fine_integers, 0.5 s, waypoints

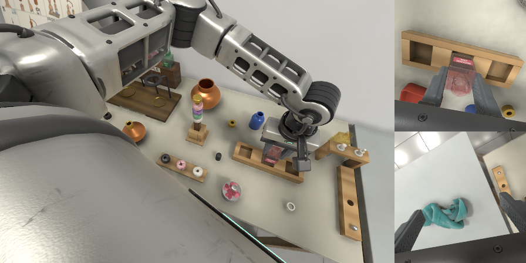R 302 -421 346, 0 0 -100, 0 100 0, 110. L 389 -13 80, 6 -3 -100, -25 97 -5, 36. Base. Head 37 57. Camera 96 42 501, 43 33 -84, 60 -80 0
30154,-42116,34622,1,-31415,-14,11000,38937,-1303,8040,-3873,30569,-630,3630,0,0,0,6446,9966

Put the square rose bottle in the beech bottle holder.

30146,-42121,34618,1,-31415,-14,11000,38907,-1311,7575,-3926,30900,-227,3034,-29,9,-2,6438,9966
